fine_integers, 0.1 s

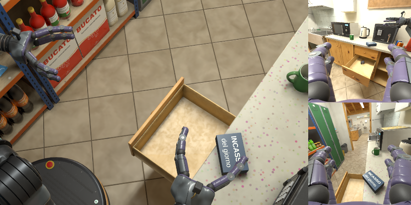R 458 -574 718, 98 18 -7, 17 -98 -10, 151, tips 22 -87 176, 22 87 176, -22 87 176, -22 -87 176. L 473 34 632, 45 -89 -7, -89 -45 2, 151, tips 22 88 176, 22 -88 176, -22 -88 176, -22 88 176. Camera 134 -657 1694, 32 28 -91, 60 -80 -3
45828,-57364,71810,-21664,-930,-20017,15130,2211,-8739,17601,2211,8718,17607,-2211,8718,17607,-2211,-8718,17607,47348,3377,63204,16097,-9749,14839,15130,2211,8762,17588,2211,-8770,17584,-2211,-8770,17584,-2211,8770,17584

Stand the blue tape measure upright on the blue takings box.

45828,-57364,71810,-21664,-930,-20017,15130,2211,-8639,17601,2211,8618,17607,-2211,8618,17607,-2211,-8618,17607,47348,3377,63204,16097,-9749,14839,15130,2211,8662,17588,2211,-8670,17584,-2211,-8670,17584,-2211,8670,17584
